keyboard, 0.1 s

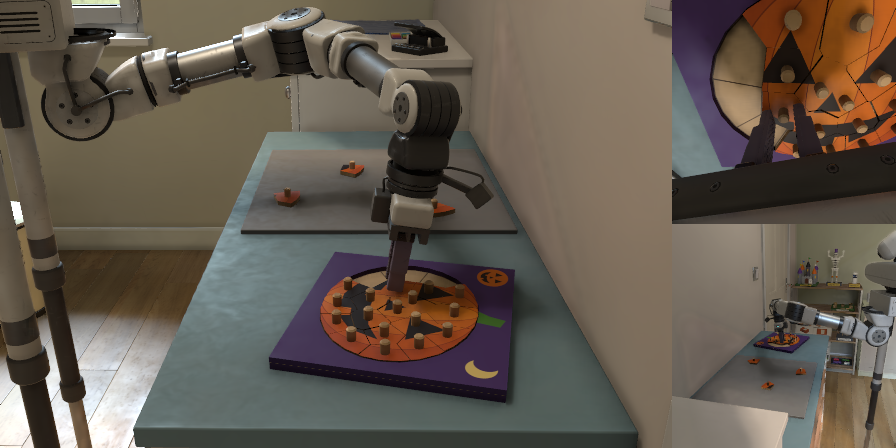R 72 415 822, -15 99 1, -2 0 -100, 22. Base. Camera 1229, 0 38 92, 100 1 0

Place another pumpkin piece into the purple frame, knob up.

> a1 r8 w1
